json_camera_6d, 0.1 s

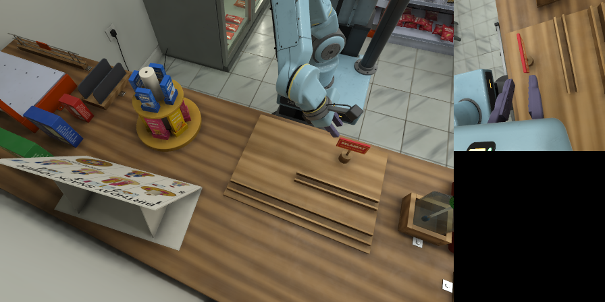R 287 -52 691, 66 55 52, -41 83 -37, 25. Base. Camera 1604, -7 -48 -87
{"arm": {"position": [0.287, -0.052, 0.691], "rotation": [0.634, -0.030, -0.773, -0.409, 0.835, -0.369], "gripper": 0.025}, "base": [0.000, 0.000, 0.000]}

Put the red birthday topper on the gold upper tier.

{"arm": {"position": [0.295, -0.052, 0.696], "rotation": [0.634, -0.032, -0.773, -0.408, 0.835, -0.369], "gripper": 0.025}, "base": [0.000, 0.000, 0.000]}
